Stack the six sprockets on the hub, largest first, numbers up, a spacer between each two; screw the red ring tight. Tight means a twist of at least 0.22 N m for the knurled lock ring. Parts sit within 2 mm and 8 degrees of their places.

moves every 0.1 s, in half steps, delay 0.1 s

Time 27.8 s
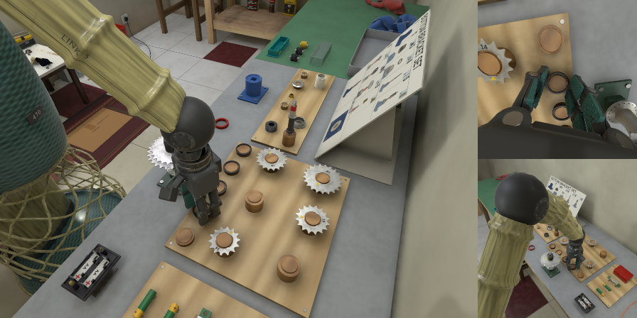C547 R477629336499600500437500577041e395484340

R500496500
R500482500
R498462504
R493428512500498500500
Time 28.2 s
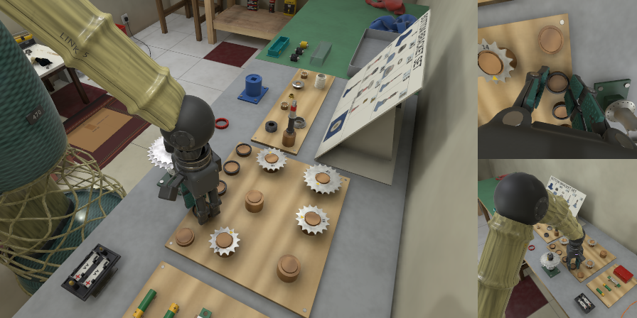C547 R477628336499600500437500577041e394484340

R485402524
R473394542500496500500
R464402560e423456539
R456414574499496502500e423460548
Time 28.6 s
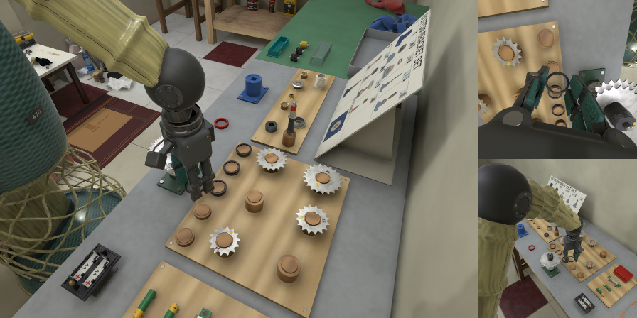C547 R474609341500600500435500576041e381475344

R451426580501496503500e427466545
R454446575502496501500
R459470565502496501500
R472500544
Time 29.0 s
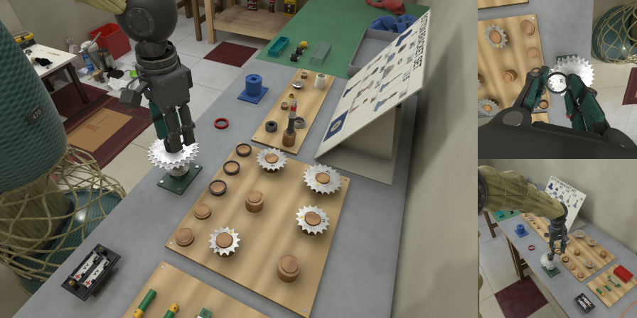C547 R464593357501600500433501575041e365468354

R484520526
R493526512
R497522505
R499514502
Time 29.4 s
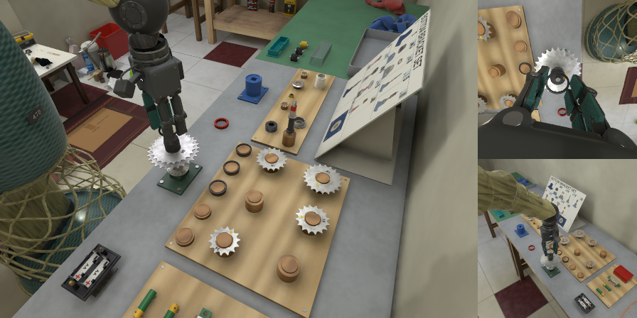C547 R460596364500600500433500574041e364467357

R500510500
hold
hold
hold
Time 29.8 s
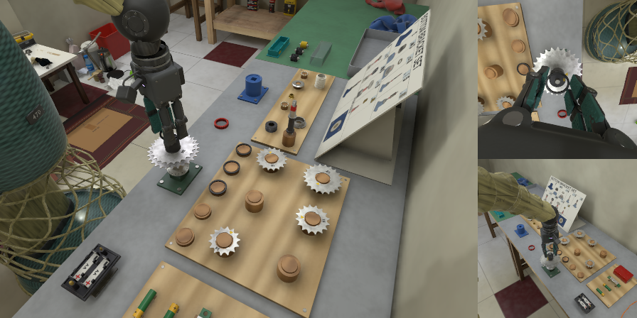C547 R460598364500600500433499574041e365468357

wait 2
R500502500
R498506499
R498516499
R499524502
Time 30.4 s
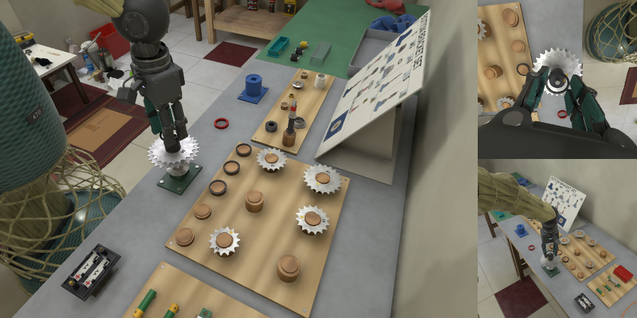C547 R460598364500600500433500574041e365468357

R499532502
R500536500
R500532500
R500522500
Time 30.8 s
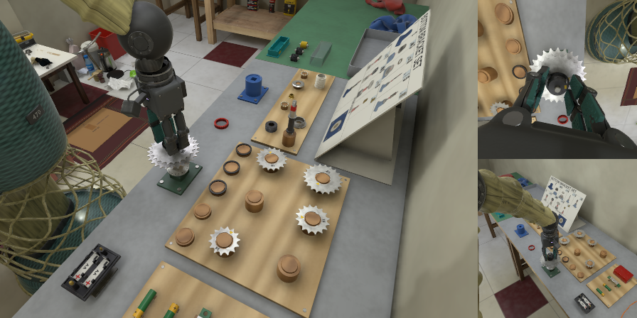C547 R460606364499600500433499574041e369469357

hold
R499502502
hold
R500500500
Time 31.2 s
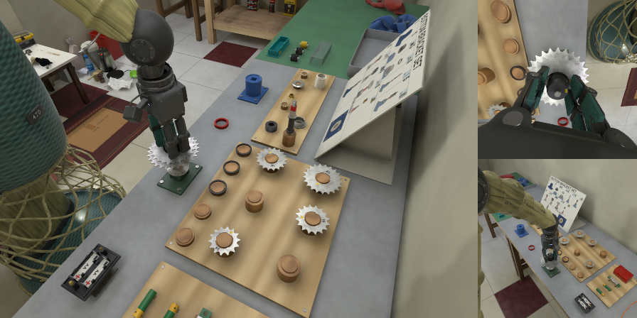C547 R460608364500600500433500574041e371470357

hold
hold
R500500500500500500515
R500500500500500500513
hold
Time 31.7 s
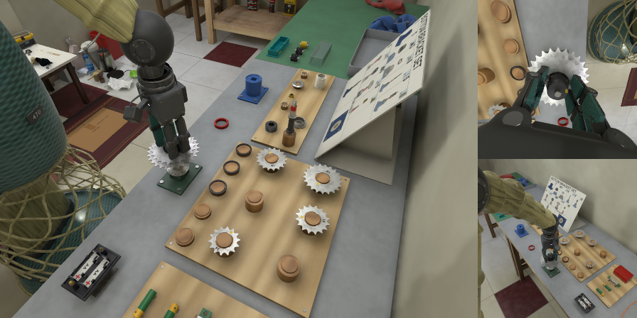C547 R460608364500600500433500574049e371470357

hold
R499490502
R499474502
R504446500
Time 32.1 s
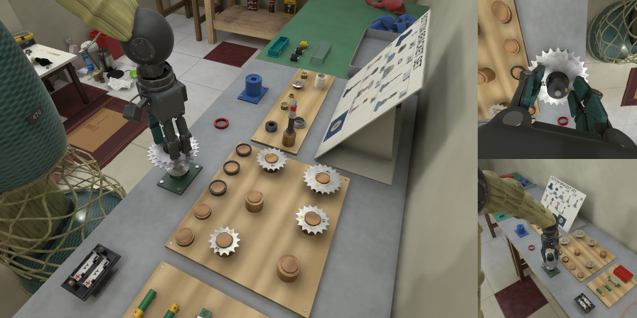C547 R460605364500600500433499574054e369469357

R514416498
R543424495500498500500e491496500
R584462490
R615508488499498502540
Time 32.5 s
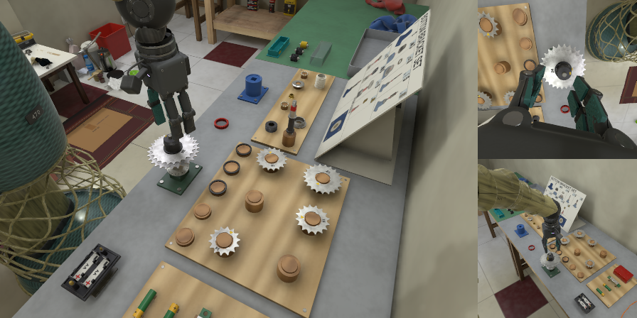C547 R469591363500600500432500573054e369469356

R622534487499498502540
R619540488500498500540
R617540489501498498521
R617542487499498497500
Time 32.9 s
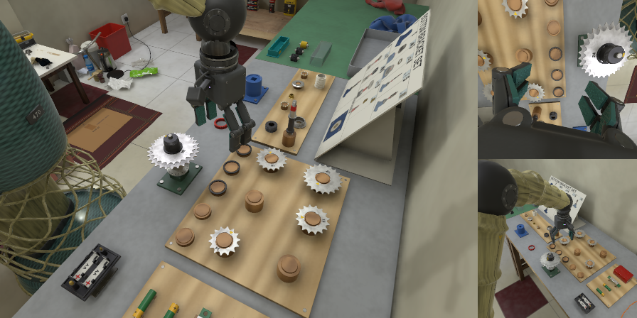C547 R492597360499600500431499572097e386478354

R617544487499498497500
R617542487
R617542487501498498500
R619544488
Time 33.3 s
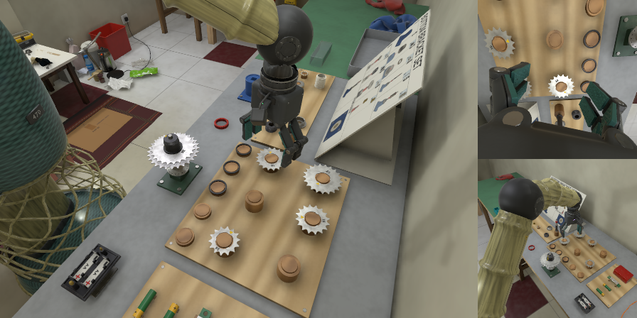C547 R517605357499600500430499571098e407494352

R617546487499498497500
R603546489
R579542492
R551538493
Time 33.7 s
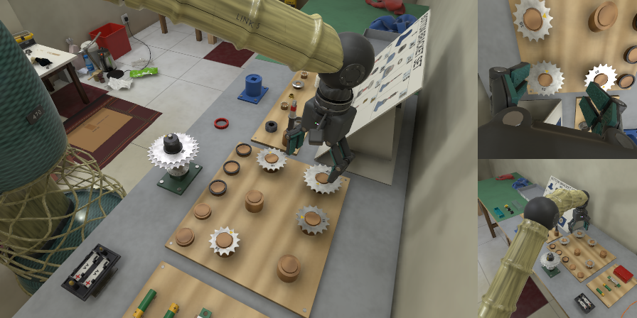C547 R541614355499600500429499571098e426515350

R526532498
R511524501
R504514502
R500508500
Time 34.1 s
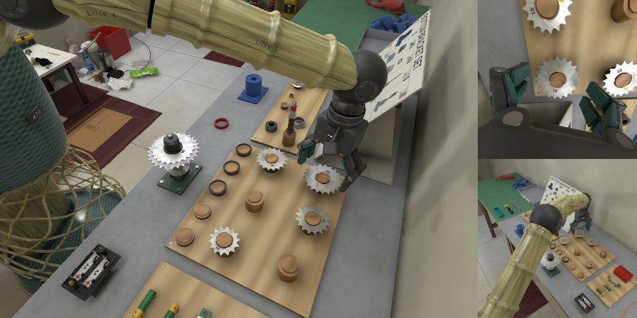C547 R546620354499600500429500571098e432525350

hold
hold
hold
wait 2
R499514502
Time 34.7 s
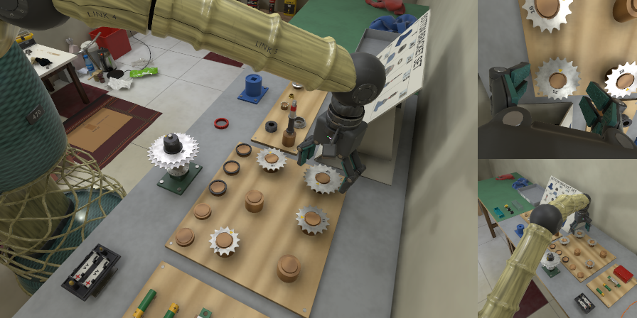C547 R546621354500600500429500571098e432525350

R499526502500498500500
R501526503
R499518502
hold
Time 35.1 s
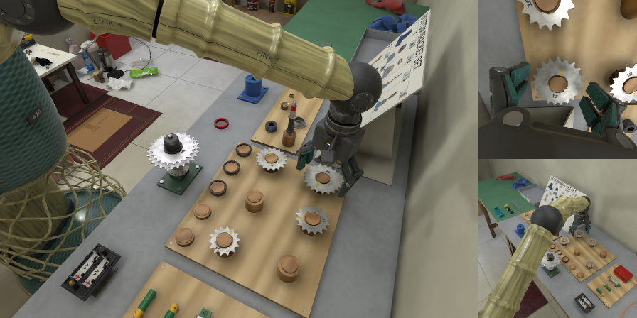C547 R546625354500600500429500570098e433526350

R500502500500500500474
hold
hold
hold
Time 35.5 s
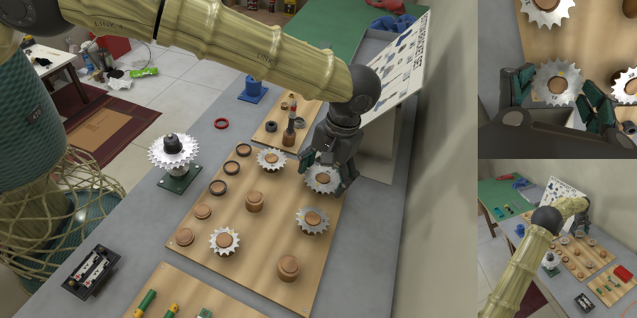C547 R546626354500600500429500570085e433527350

R497498501
R495486502500504500500
R485470503500508500500e485472512
R452456506500518500500
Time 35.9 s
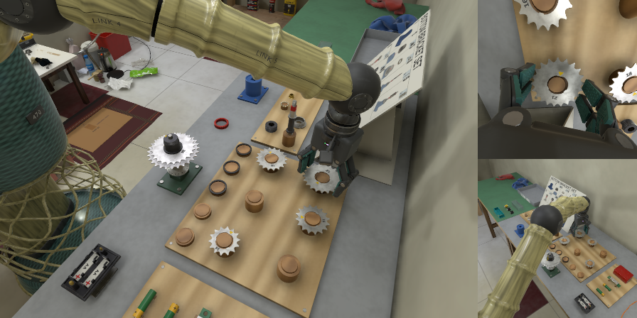C547 R545624354500600500430500571084e433526350

R418450509500530500500
R397452511500540500500
R388458511499548502500
R385464512498552504500
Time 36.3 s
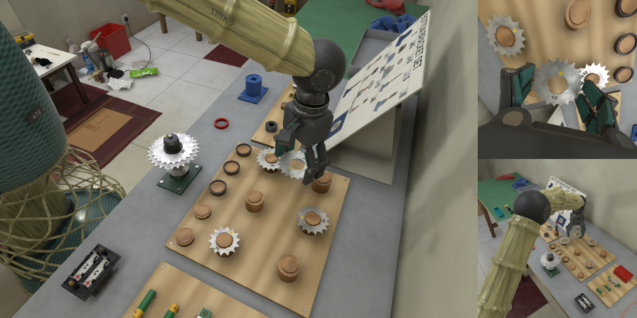C547 R524614357501600500454500589084e416503356

R383462513498554504500
R382462515501558503500e409428561
R383462513501560503500e409434558
R383462511498558504500e408436529
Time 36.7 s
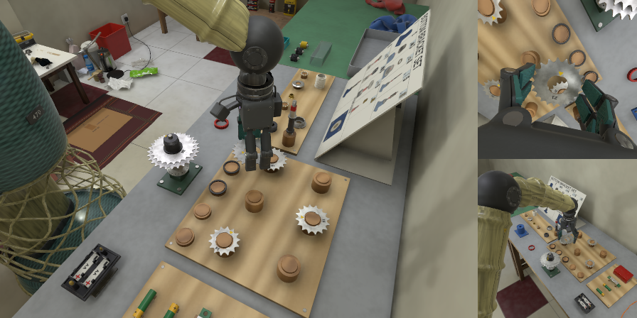C547 R502607359501600500489500599084e401490366

R383462511498556504500e405436500
R385464512501552503500e404444506
R391466513501548503500e408452504
R407474514501538503500e419462503
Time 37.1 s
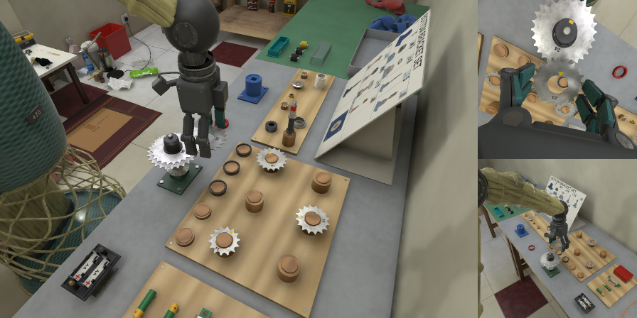C547 R474599362501600500534500594084e375473370

R426482508501526503500e439472495
R448494504501518503500e460480481
R464502504499512502500e476488485
R478508502499506502500e490496497
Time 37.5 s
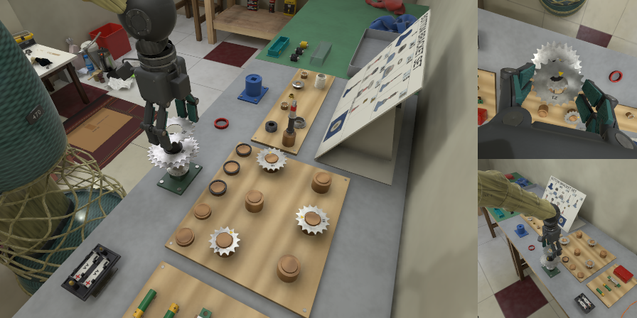C547 R463597364500600500547500588084e366469369

R487512502499504502500
R496512503
R500508500
R500504500
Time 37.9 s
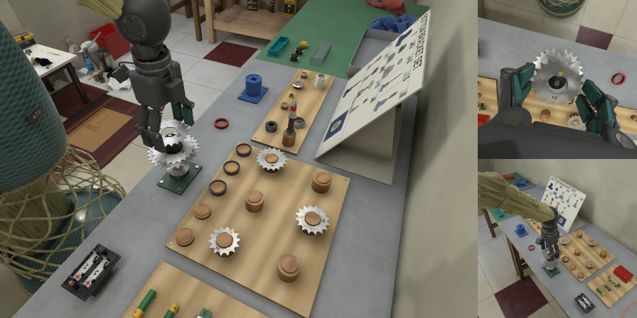C547 R460599364499600500550501587084e365469369

hold
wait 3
R500500500
R501506498
R501516498500498500500
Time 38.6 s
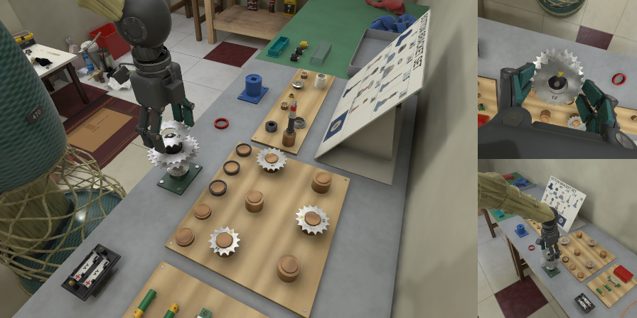C547 R460600364499600500549501587084e366469369

R500524500
R500530500
R500532500
R500528500
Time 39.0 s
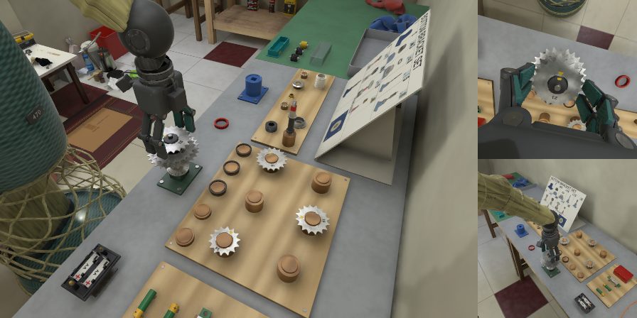C547 R461605364499600500549501587084e369470369

R500520500
R499508502501500498500
hold
hold
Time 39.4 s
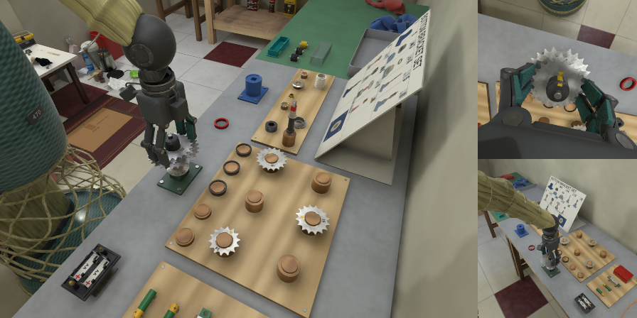C547 R461609364500600500549500587084e371471368

hold
hold
R500500500500500500514
R500500500500500500513
hold
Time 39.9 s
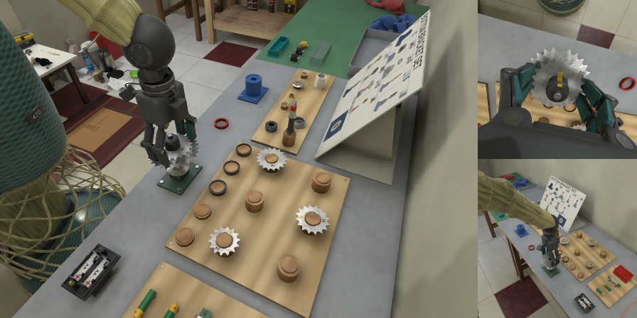C547 R461609364500600500549500587085e371471368

hold
R500490500
R500472500
R506450497
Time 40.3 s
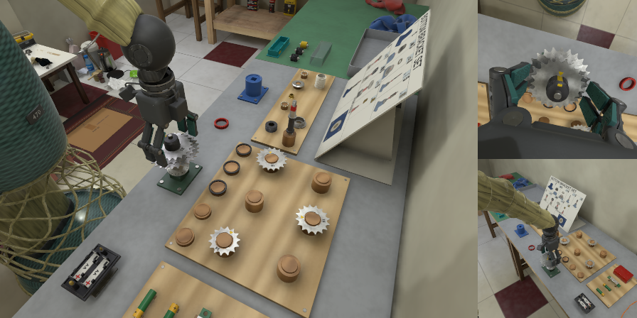C547 R461609364500600500549500587098e371471368

R521430491
R548450478500502500460
R581498461500502500460
R596548455501500503460
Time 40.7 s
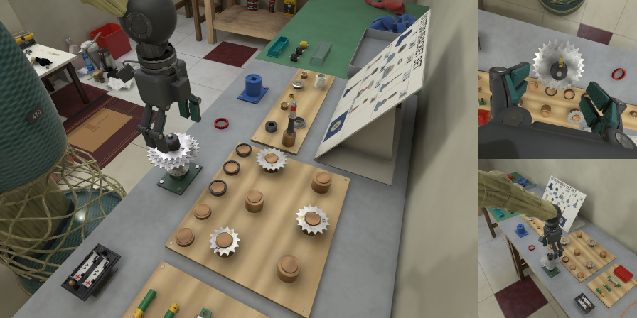C547 R465597361501600500549500587097e368470367

R588580461499500502473
R562588472498502499500
R532580485499502497500
R514566491
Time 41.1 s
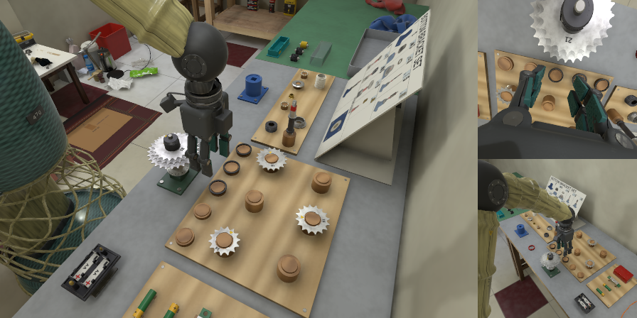C547 R483611353499600500550501587054e389480362

R505546496
R500526500
R499514502
R499508502
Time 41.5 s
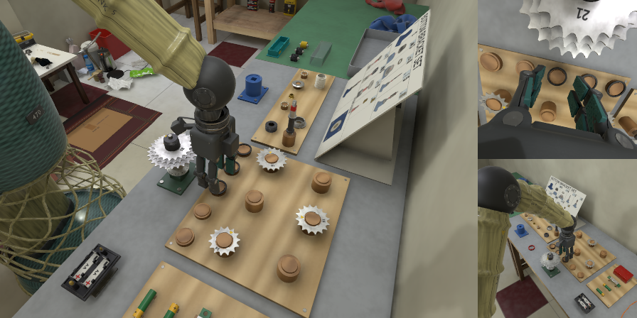C547 R485621352499600500550500587054e395484360

hold
hold
hold
hold
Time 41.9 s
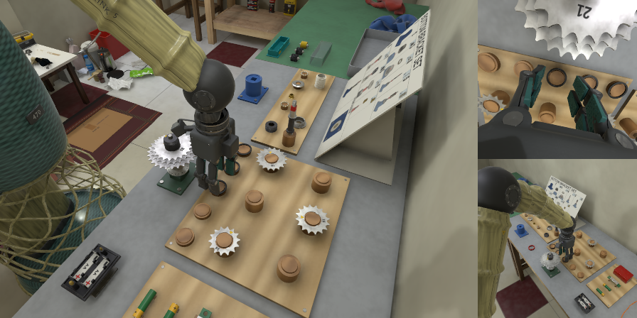C547 R485622352500600500550500587054e396485360

hold
R500510500
R499520497
R499528497
R499528497
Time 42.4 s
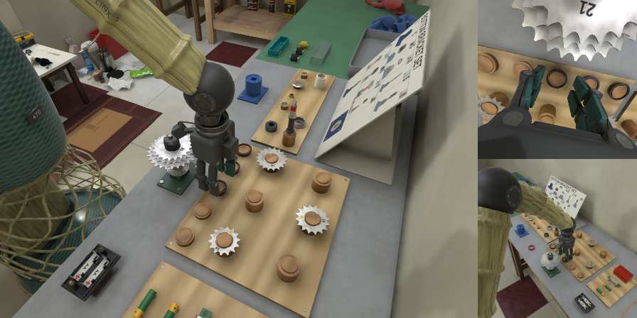C547 R485624352500600500550500587054e397485360

R500520500
R500510500
R500504500
R500502500500500500474
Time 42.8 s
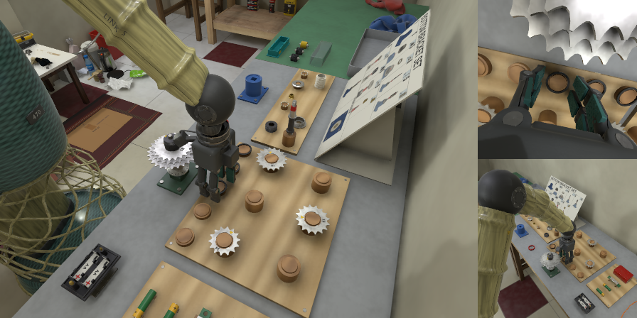C547 R485629351500600500550500587054e400487360

hold
hold
hold
R499496502
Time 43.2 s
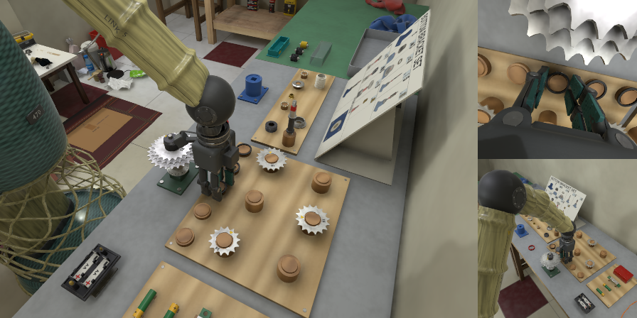C547 R485629351500600500550500587041e400487360

R499484502
R497466501
R495434502500498500500
R488408505500496500500
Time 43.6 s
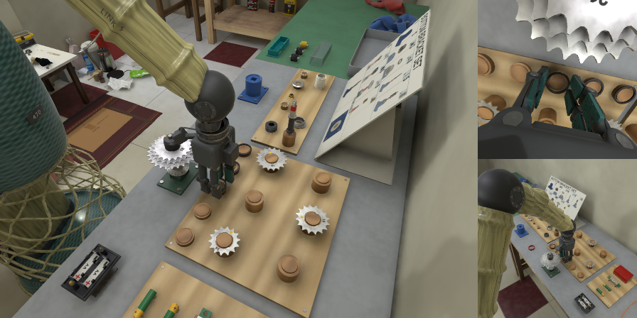C547 R485626351500600500550500587041e398486360

R475396514500494500500
R459400522500494500500
R439418531501494503500
R426436538501494503500
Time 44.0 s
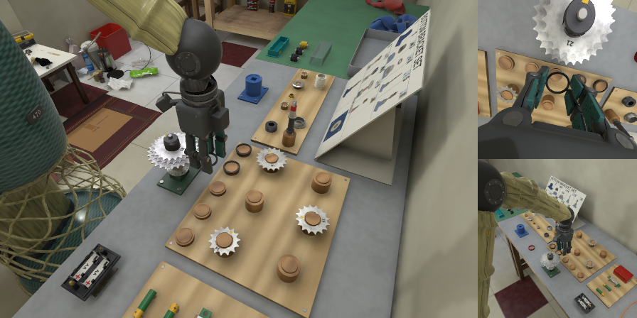C547 R480605354501600500547500588041e383476362

R430460535499494502500
R441478530
R457492522502498501500
R469500515502498501500
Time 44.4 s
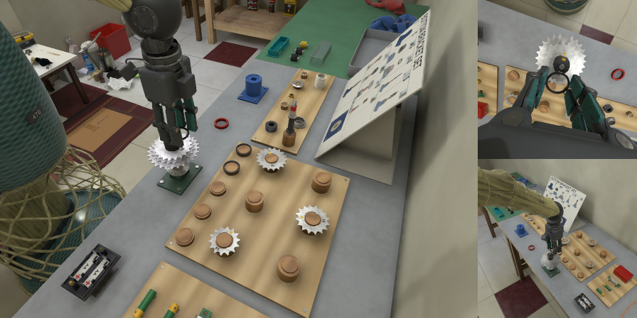C547 R464595362500600499543500590041e365468366

R481508510
R490514506
R497512501
R500508500
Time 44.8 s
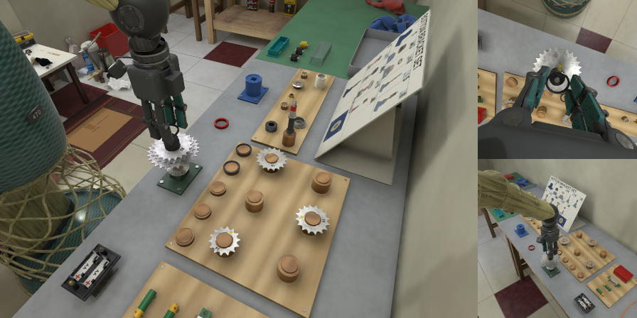C547 R460596364500600500542500591041e363468366

R500504500
hold
hold
hold
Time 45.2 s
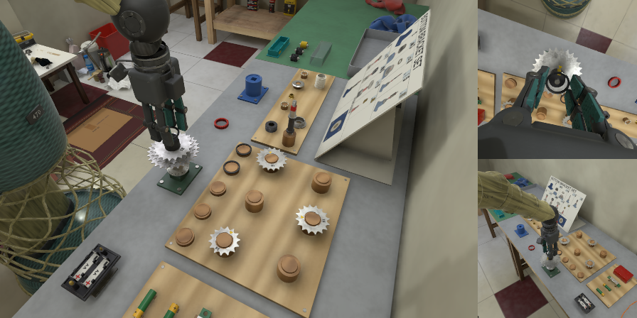C547 R460598364500600500542500591041e364468366

hold
R500502500
R501506498
R501514498
R500522500
R499530502
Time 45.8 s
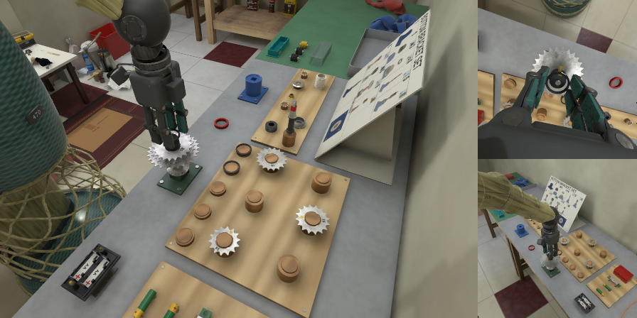C547 R461600363500600500542500591041e365468366

R497530501
R500526500
R500518500
hold
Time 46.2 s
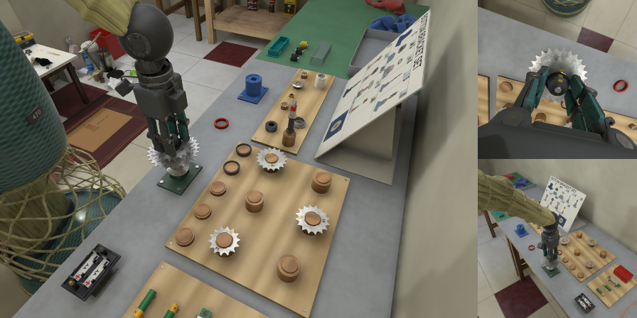C547 R460606363500600500542500591041e369470366

hold
hold
hold
R500500500500500500514
R500500500500500500513
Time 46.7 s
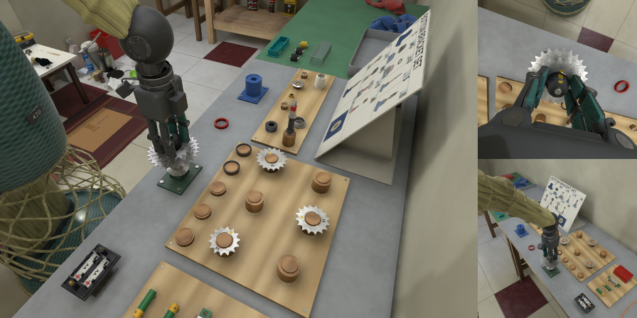C547 R460606364500600500542500591042e370470366

hold
hold
R499490502
R499474502
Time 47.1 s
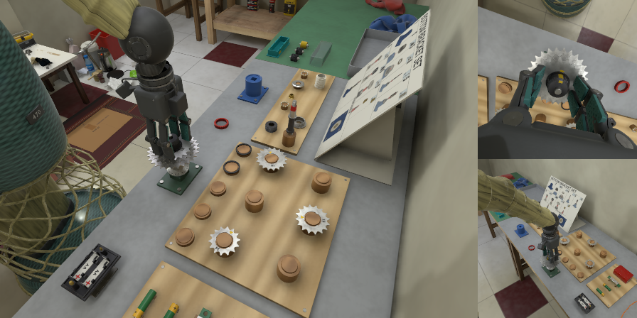C547 R460606363500600500542500591054e370470366

R506450501
R520426501
R549438505500500500532
R585482511
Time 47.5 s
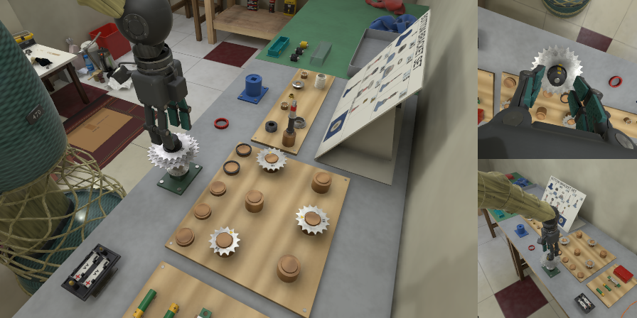C547 R464594364500600500542500591054e366469366

R608528514
R614550515
R610552515
R608552514
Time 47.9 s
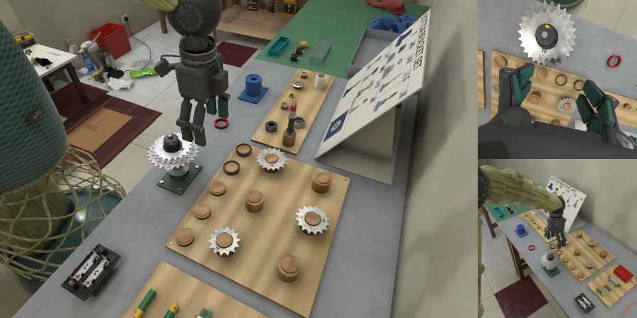C547 R483598366499600500542500591086e382476367

R609556512
R609560512
R593556513
R569548511
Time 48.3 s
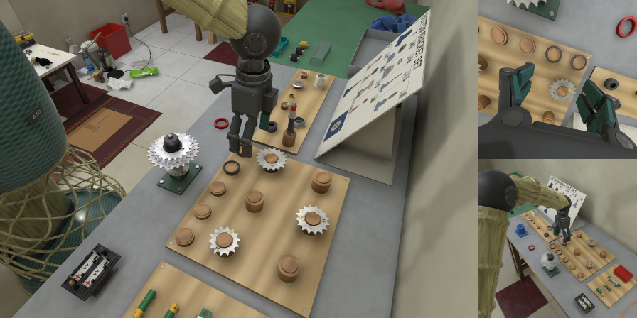C547 R509610369499600500542500591086e407495367

R542538506
R521532502
R508524502
R502514501
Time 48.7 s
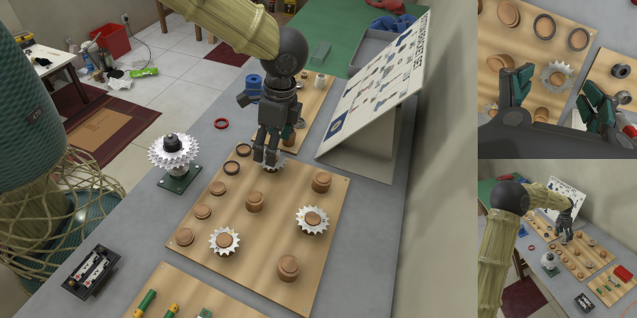C547 R517618370499600500542500591086e413501367

R500506500
R500502500
hold
hold
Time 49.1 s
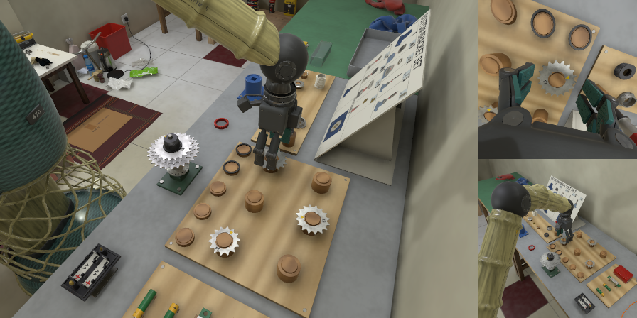C547 R518620370500600500542500591086e414501368

hold
hold
R500514500
R501528498
R499528497
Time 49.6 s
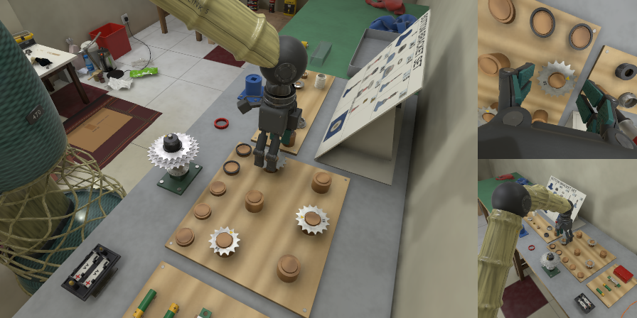C547 R518623370500600500542500591086e415503367

R498518499
R500508500
R500502500500500500474
R500500500
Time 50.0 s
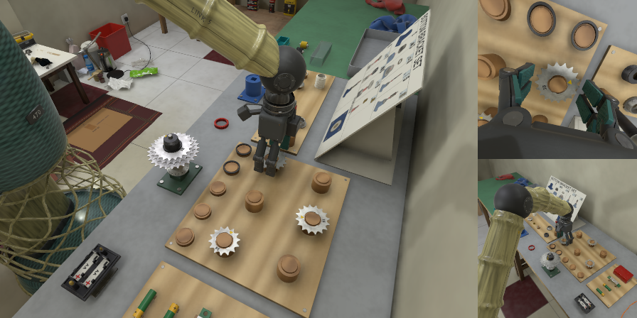C547 R518625370500600500542500591086e416504367

hold
hold
R500498500
R500482500500496500500
